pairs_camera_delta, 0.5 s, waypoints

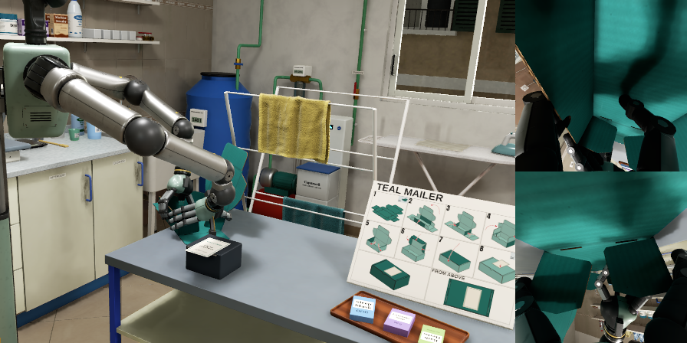R -196 167 1726, -39 44 81, -90 0 -44, 126, tips 0 -103 124, 23 97 132, 0 102 129, -23 101 129. L -285 157 1790, -12 97 -19, 86 20 47, 54, tips 0 36 144, 23 -36 146, 0 -35 146, -23 -36 146. Base. Camera 639, 5 -97 -25

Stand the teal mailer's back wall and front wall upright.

R: position x=+1 y=-2 z=-3 rotation rx=+0.3 ry=-1.2 rz=-0.3 thumb thumb_x=+0 thumb_y=+0 thumb_z=+1 index index_x=+0 index_y=-19 index_z=+12 ring ring_x=+0 ring_y=-1 ring_z=+0 | L: position x=-8 y=+17 z=+7 rotation rx=-0.7 ry=-0.7 rz=+2.6 grip=+15 thumb thumb_x=+0 thumb_y=+14 thumb_z=+2 index index_x=+0 index_y=+0 index_z=+0 middle middle_x=+0 middle_y=+0 middle_z=+0 ring ring_x=+0 ring_y=+6 ring_z=-1 | base forward=+0 left=+0 turn_left=+0.0
